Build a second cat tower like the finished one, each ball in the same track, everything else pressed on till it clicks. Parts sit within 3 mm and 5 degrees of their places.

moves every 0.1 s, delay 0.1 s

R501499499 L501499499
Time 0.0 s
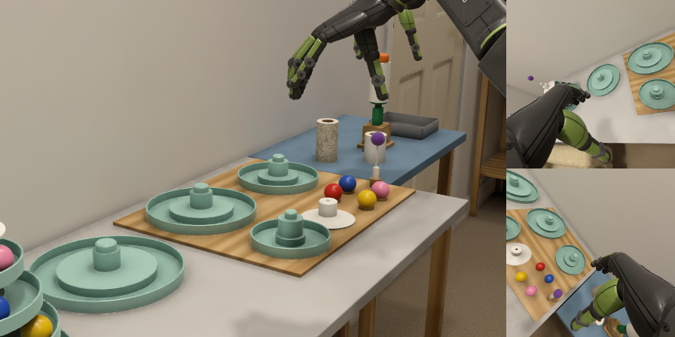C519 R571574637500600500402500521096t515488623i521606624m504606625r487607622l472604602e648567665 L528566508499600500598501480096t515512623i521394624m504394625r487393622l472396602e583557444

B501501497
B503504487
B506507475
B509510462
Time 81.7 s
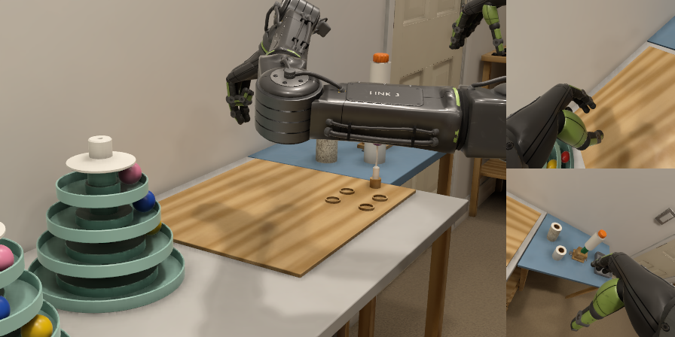C519 R625574664500600500437500578096t515488623i521606624m504606625r487607622l472604602e703568638 L504598597500600500575500434042t515481625i524425626m506425626r490460566l478461560e512571506

L545507531
L546506529500499500500
L546506528e515499539
L547507528e518498539
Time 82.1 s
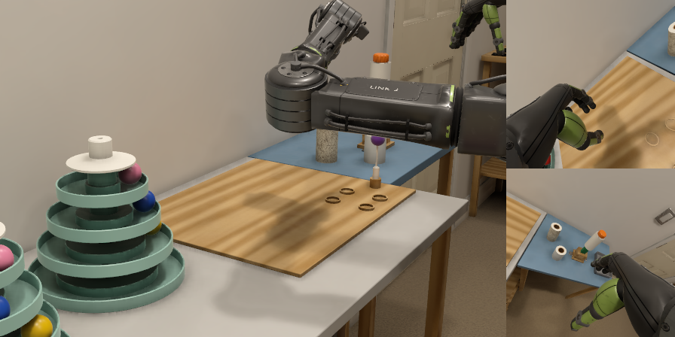C519 R625574664500600500437500578096t515488623i521606624m504606625r487607622l472604602e703568639 L524601611500600500575500434042t515481625i524425626m506425626r490460566l478461560e516571524

L547507527e521499539
L548507525e523501537
L548505524e527499538
L548506523
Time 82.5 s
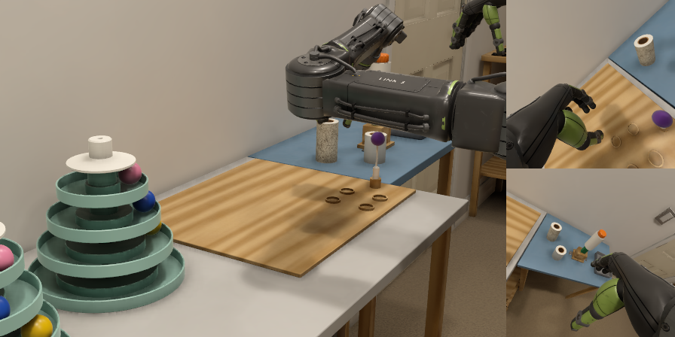C519 R625574664500600500437500578096t515488623i521606624m504606625r487607622l472604602e703568638 L545605623500600500575500434042t515481625i524425626m506425626r490460566l478461560e525571541

L546506521
L537505515500499500500
L525503510
L512501504
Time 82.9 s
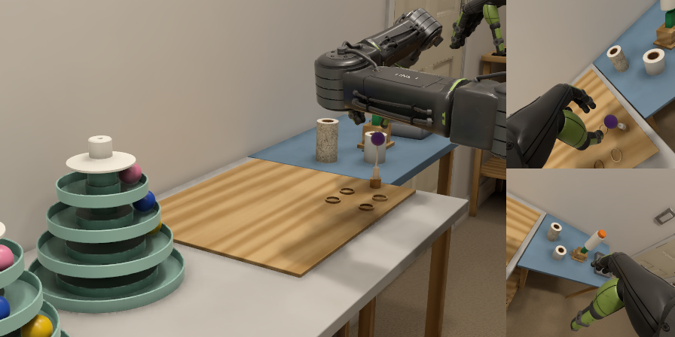C519 R626574664500600500437500578096t515488623i521606624m504606625r487607622l472604602e703568639 L565608633500600500576500435042t515481625i524425626m506425626r490460566l478461560e538571554

L503499500
hold
hold
hold
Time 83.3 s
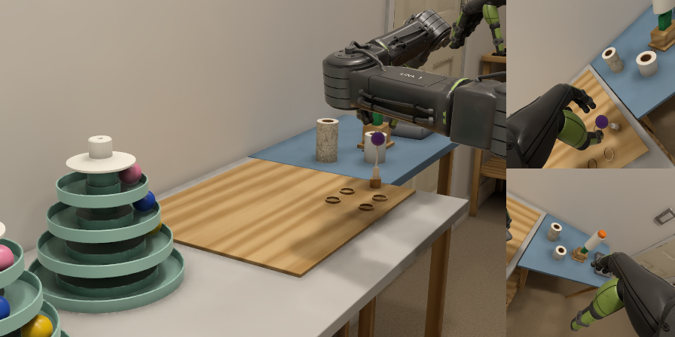C519 R625574664500600500437500578096t515488623i521606624m504606625r487607622l472604602e703568639 L568608634500600500576500435042t515481625i524425626m506425626r490460566l478461560e540571556

hold
L499499498
hold
L499499498
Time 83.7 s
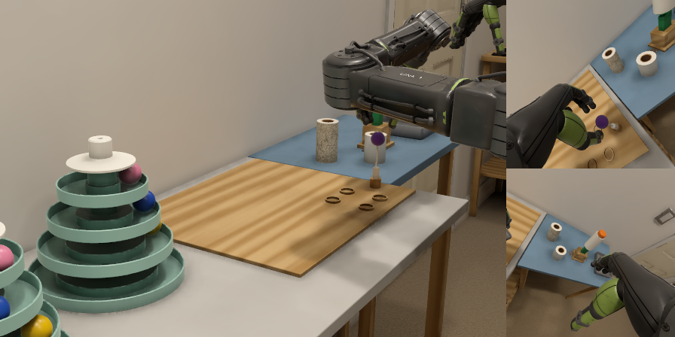C519 R625574664500600500437500578096t515488623i521606624m504606625r487607622l472604602e703568639 L568608634500600500576500435042t515481625i524425626m506425626r490460566l478461560e540571556

hold
hold
L499503499
L499507499
L499511499
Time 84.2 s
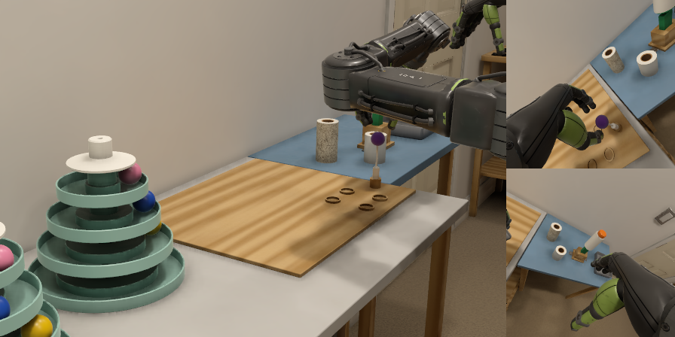C519 R625574664500600500437500578096t515488623i521606624m504606625r487607622l472604602e703568639 L568609634500600500576500435042t515481625i524425626m506425626r490460566l478461560e540572556

L500514499t500493500i500507500m500506500
L500514499
L500511499i500507500m500506500
L500507499t500495500i500508500m500506500e501501501
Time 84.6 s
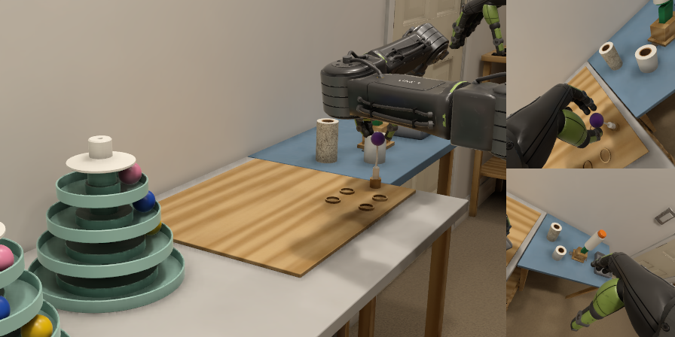C519 R625574664500600500437500578096t515488623i521606624m504606625r487607622l472604602e703568639 L568615634500600500576500435030t515476625i524431626m506430626r490460566l478461560e540575556

L500503499t500495500i500507500m500506500
Lt500500499i500503499m500506499
L500501498t500498499i500504499m500501499
Lt500491498i499506498m500503499r500500499l501500499
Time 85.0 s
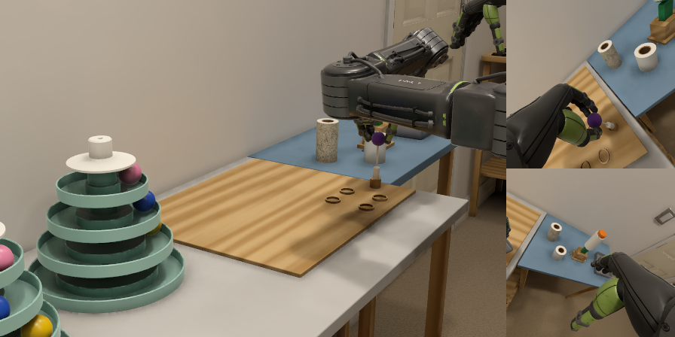C519 R625574664500600500437500578096t515488623i521606624m504606625r487607622l472604602e703568639 L568617634500600500576500435025t515476625i524435626m506436626r490460566l478461560e540576556

Lt501484496i499508498m500504498r500500497l501500497
Lt502480495i498510497m500507497
Lr500500497
Lr500500497l501500497
Lt502483496m500507498r500500497
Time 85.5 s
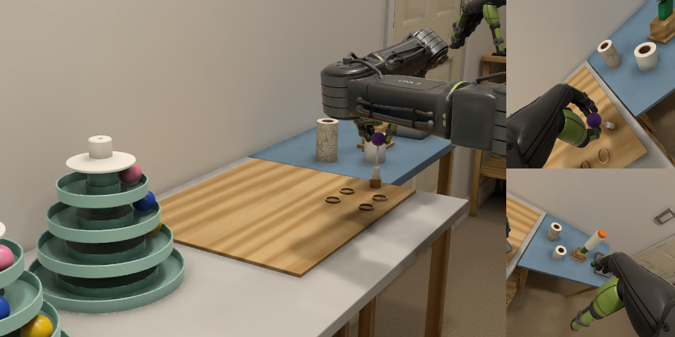C519 R625574664500600500437500578096t515488623i521606624m504606625r487607622l472604602e703568639 L568617634500600500576500435023t515474624i524436626m506436625r490460563l479461557e540576556

L500498499r500500497
L500491499r500500497l500500498
L498482498
L490475494
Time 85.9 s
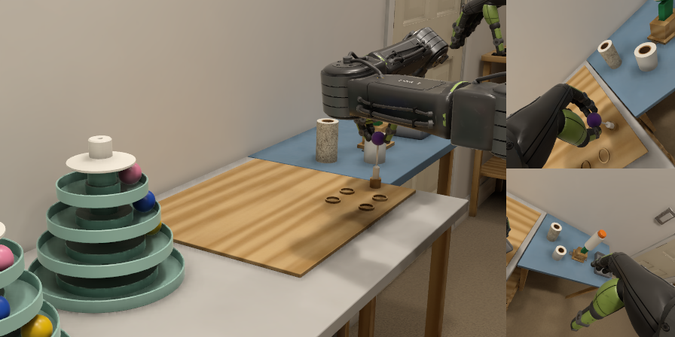C519 R625574664500600500437500578096t515488623i521606624m504606625r487607622l472604602e703568639 L568616634500600500576500435023t515474624i524436626m506436625r491460560l479461554e540575556

L479473489r499499498l500499499
L467475483
L459477479e475488473
L455478476500499500500t503482495r500499499l500499499
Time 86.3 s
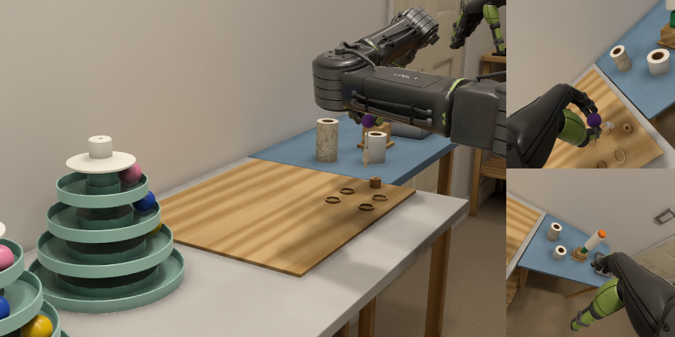C519 R626574664500600500437500578096t515488623i521606624m504606625r487607622l472604602e703568639 L559605630500600500576500435023t515474624i524436626m506436625r490460558l479460552e534571551

L455479475
L456480474500499500500
L456481473500498500500r500499499l500499499
L457481472
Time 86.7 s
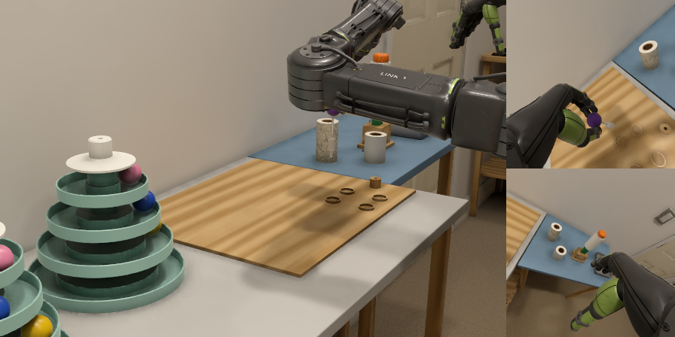C519 R625574664500600500437500578096t515488623i521606624m504606625r487607622l472604602e703568639 L539597620500600500577500436023t515474624i524436626m506436625r490459557l478459551e523567537

L457482472500499500500e485494468
L457482471500499500500r500498499e487493468
L458481470500499500500e489494468
L458482469500498500500e491496469
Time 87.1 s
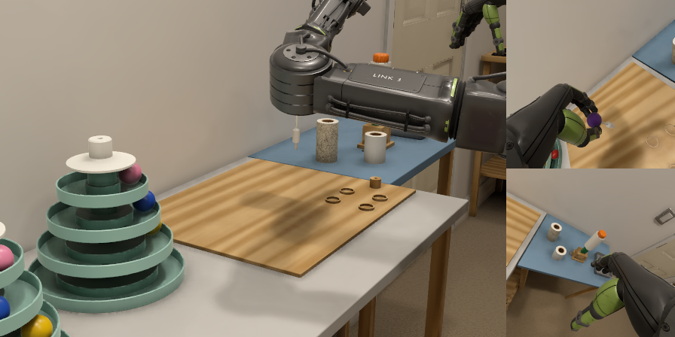C519 R625574664500600500437500578096t515488623i521606624m504606625r487607622l472604602e703567638 L520589608500600500578500438023t515474624i524436626m506436625r490458556l478458551e516565523

L459482468e493496470
L460483467500499500500e494497471
L461483466500498500500e495499472
L461482466e497497474
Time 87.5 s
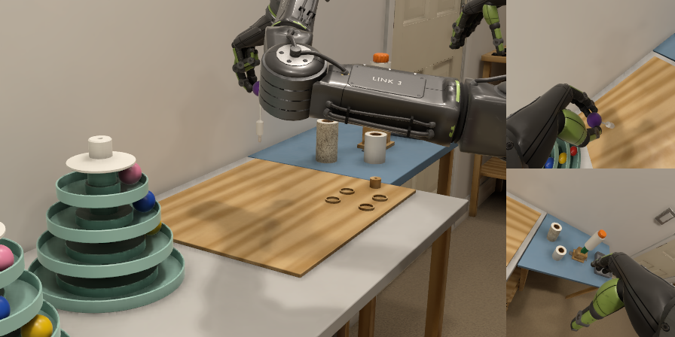C519 R625574664500600500437500578096t515488623i521606624m504606625r487607622l472604602e703568638 L501581595500600500579500439023t515474624i524436626m506436625r490457555l478458551e513563509

L461483465500499500500e498498476
L463483464500499500500e499497478
L464483463500498500500e500495478
L464483463
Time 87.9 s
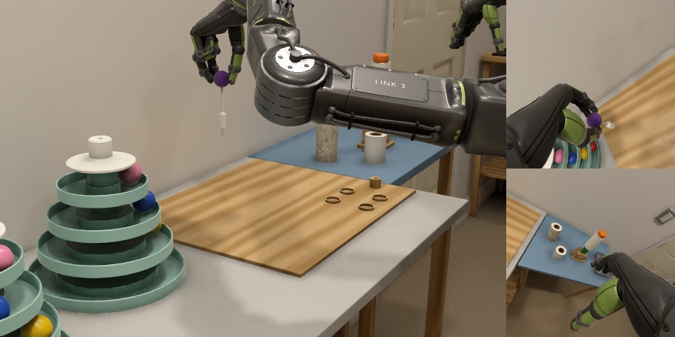C519 R625574664500600500437500578096t515488623i521606624m504606625r487607622l472604602e703567638 L484574580500600500581500441023t515474624i524436626m506436625r490457555l478458551e512562498

L465483462
L466484461500499501500
L467484461500498501500
L467484460500498500500
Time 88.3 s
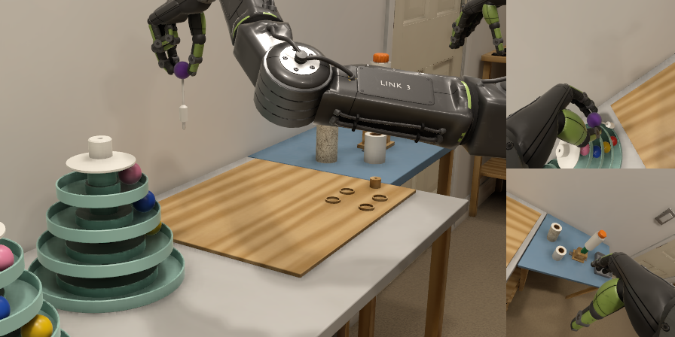C519 R625574664500600500437500578096t515488623i521606624m504606625r487607622l472604602e703567638 L467567563500600500582500443023t515474624i524436626m506436625r490457555l478458551e512560490

L468484459
L469485459500499500500
L470486458
L471489459500499501500e504488496
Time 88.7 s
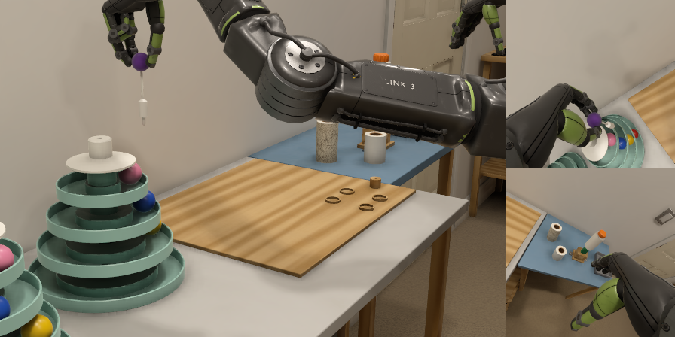C519 R625574664500600500437500578096t515488623i521606624m504606625r487607622l472604602e703567638 L452561546501600500583499445023t515474624i524436626m506436625r490457555l478458551e513557487

L474493461
L482499471
L490504484
L496504493
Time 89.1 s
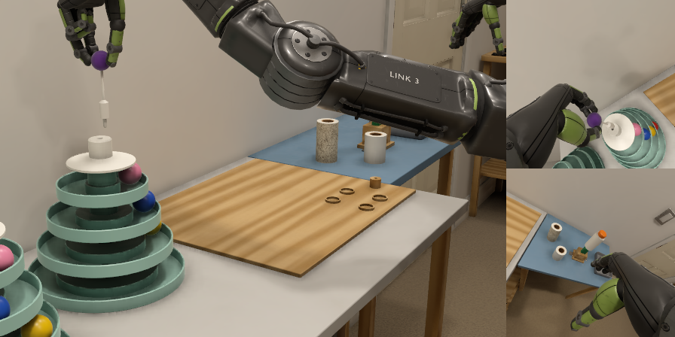C519 R625574664500600500437500578096t515488623i521606624m504606625r487607622l472604602e703567638 L441558530500600500584500445023t515474624i524436626m506436625r490457555l478458551e514553486

hold
hold
hold
hold
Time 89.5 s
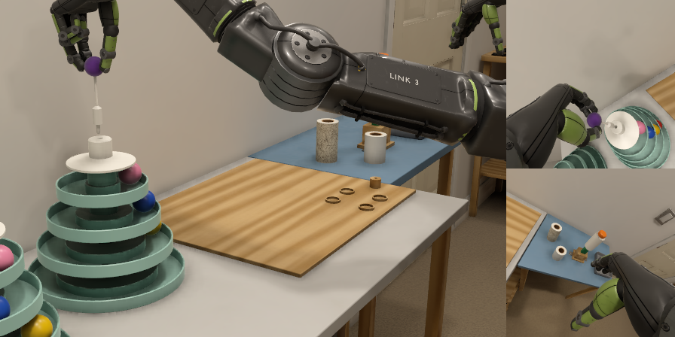C519 R625574664500600500437500578096t515488623i521606624m504606625r487607622l472604602e703567638 L440560528500600499584500445023t515474624i524436626m506436625r490457555l478458551e514554485

L501499499
L501499499501500500500
L502499500
hold
hold
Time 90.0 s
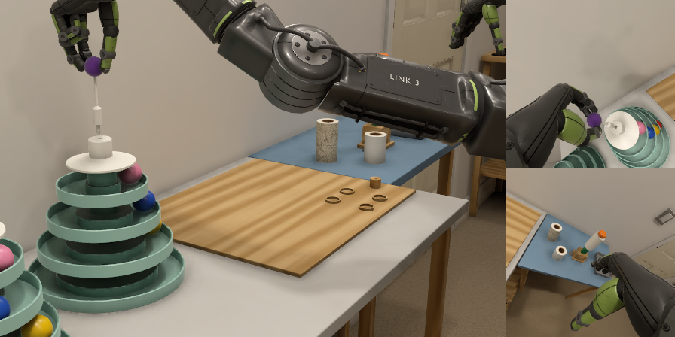C519 R625574664500600500437500578096t515488623i521606624m504606625r487607622l472604602e703567638 L440560528500600500584500445023t515474624i524436626m506436625r490457555l478458551e514554485

hold
L502500499
L502502499
L502504499
L501504499
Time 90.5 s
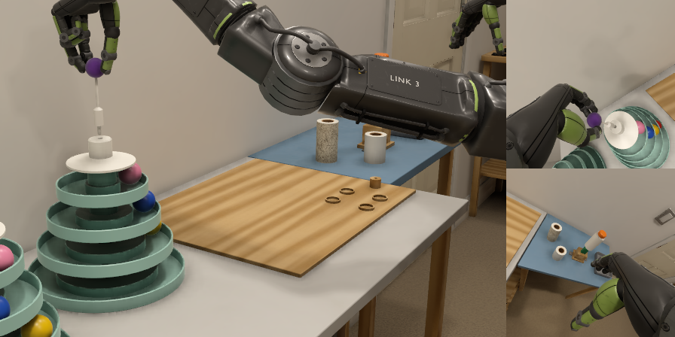C519 R625574664500600500437500578096t515488623i521606624m504606625r487607622l472604602e703567638 L440561528500600500584500445023t515474624i524436626m506436625r490457555l478458551e514555484

L501504500
L502504500
L502504500
L501504500
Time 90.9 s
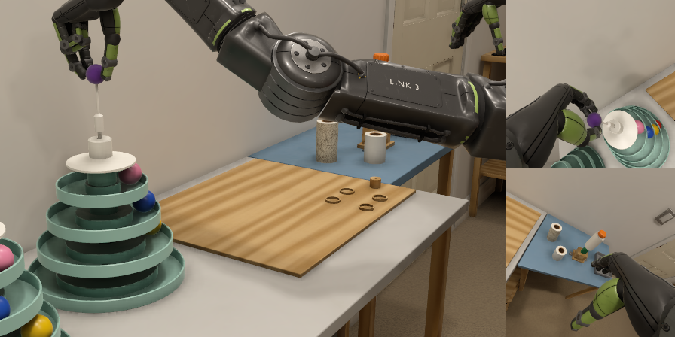C519 R625574664500600500437500578096t515488623i521606624m504606625r487607622l472604602e703567638 L440563528500600500584500445023t515474624i524436626m506436625r490457555l478458551e514557482

L500504500
hold
hold
hold
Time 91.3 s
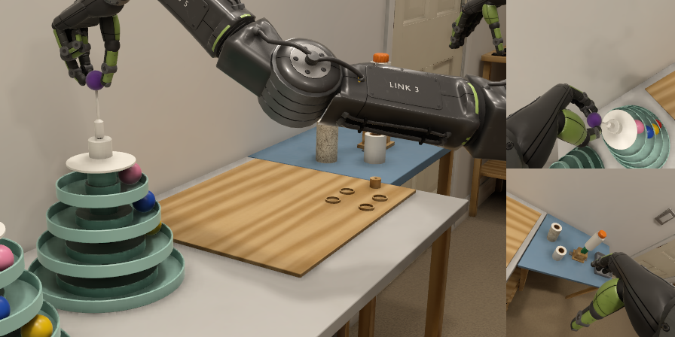C519 R625574664500600500437500578096t515488623i521606624m504606625r487607622l472604602e703567638 L440565528500600500584500445023t515474624i524436626m506436625r490457555l478458551e513558482

hold
hold
L502498500
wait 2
Lt502483495
L501500500t501492498i500505499m500503499
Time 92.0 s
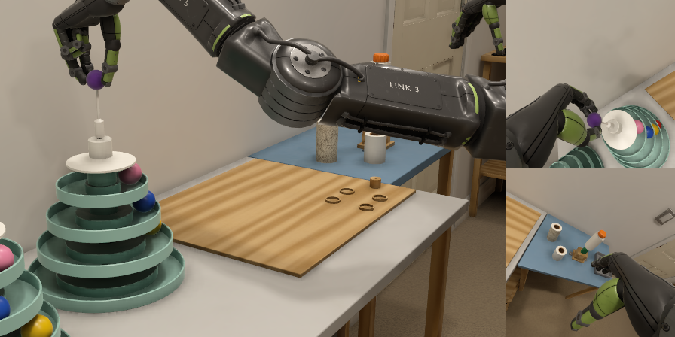C519 R625574664500600500437500578096t515488623i521606624m504606625r487607622l472604602e703567638 L440565528500600500584500445023t515474624i524436626m506436625r490457555l478458551e513558482

Lt500501500i500499500m500499500
L501500499t500502500i500497500m500498500
Lt500504500i499495500m500496500
L502498500t500505500i499493500m500493500r500502502l500501502
